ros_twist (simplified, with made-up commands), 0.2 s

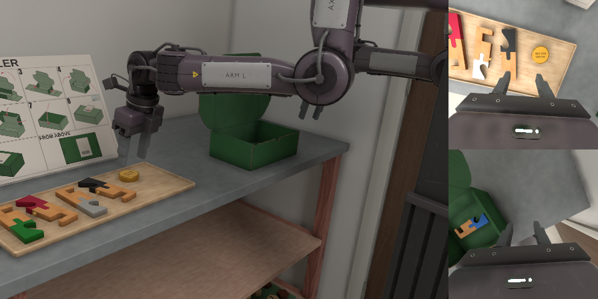R 442 -234 115, 24 0 -97, -26 -96 -6, 44. L 417 398 88, 19 6 -98, 36 -93 1, 54. Base. Camera -387 810 422, 72 -61 -32, -62 -78 8

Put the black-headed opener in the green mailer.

right_twist: {linear: {x: 0.001, y: 0.003, z: 0.001}, angular: {x: 0.00, y: 0.00, z: 0.00}}
right_gripper: {position: 0.044}
left_twist: {linear: {x: -0.010, y: 0.147, z: -0.018}, angular: {x: -0.02, y: 0.01, z: 0.28}}
left_gripper: {position: 0.054}
cmd_vel: {linear: {x: 0.000, y: 0.000}, angular: {z: 0.00}}
